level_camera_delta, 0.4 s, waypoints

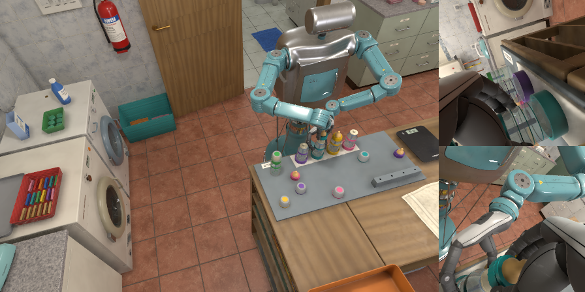R 406 1027 893, 0 100 -1, 74 1 67, 39, tips 15 19 124, 21 74 125, 4 73 125. L 407 1128 897, 6 47 -88, 100 0 7, 45, tips 15 -17 124, 21 -76 125, 4 -77 125. Base. Camera 2063, -7 76 64, 100 9 0

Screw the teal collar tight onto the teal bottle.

R502518501500500500485t501520495i499485497m500493498 L500500500500500500485t501479496i500515497m500508498 B500500500
